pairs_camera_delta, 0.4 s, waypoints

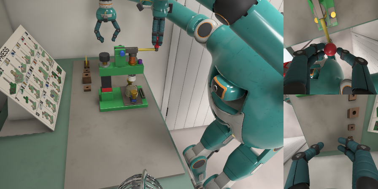R -165 -272 994, -4 79 61, -99 5 -14, 36, tips 0 -27 145, 12 26 146, -12 26 146. L 61 -214 790, -3 78 62, 12 -62 78, 29, tips 0 23 146, 12 -23 146, -12 -22 147. Base. Camera 599, 5 -79 -61

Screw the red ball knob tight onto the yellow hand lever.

R: position x=+0 y=+0 z=+0 thumb thumb_x=+0 thumb_y=-1 thumb_z=-1 index index_x=+0 index_y=+0 index_z=+0 middle middle_x=+0 middle_y=-1 middle_z=+0 | L: position x=+0 y=+0 z=+0 rotation rx=-1.6 ry=+31.0 rz=+24.4 grip=-19 thumb thumb_x=+0 thumb_y=-17 thumb_z=-6 index index_x=+0 index_y=+11 index_z=-3 middle middle_x=+0 middle_y=+11 middle_z=-3
